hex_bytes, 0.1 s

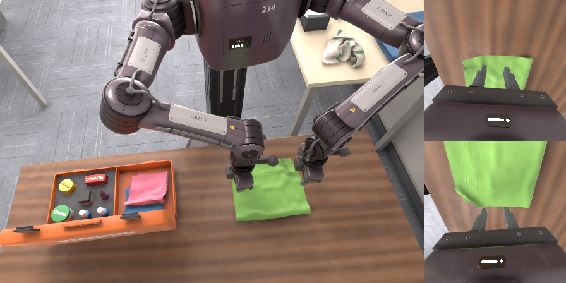R 70 868 354, -2 100 0, 17 0 -99, 38. L 280 869 377, 1 100 0, 4 0 -100, 38. Base. Camera 939, -1 86 51, 100 2 0

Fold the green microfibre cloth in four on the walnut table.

7FD8188537F881983CA857FC8228458027FD7DEA6E800800800
